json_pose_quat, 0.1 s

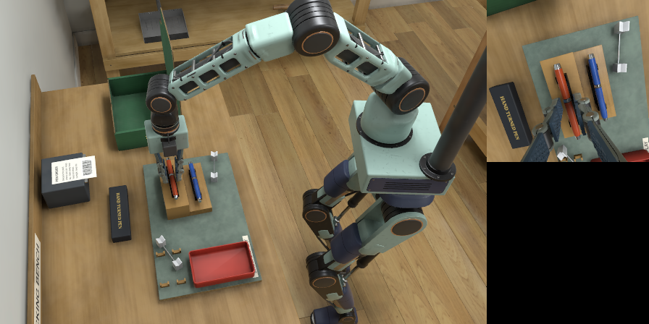R 592 123 103, 1 0 -100, -97 -26 -1, 23. Base. Camera 427 920 1118, -2 -64 -77, -100 -1 3
{"arm": {"position": [0.592, 0.123, 0.103], "rotation": [0.003, -0.793, 0.609, -0.004], "gripper": 0.023}, "base": [0.000, 0.000, 0.000]}

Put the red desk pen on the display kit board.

{"arm": {"rotation": [0.003, -0.796, 0.605, -0.003], "gripper": 0.009}}
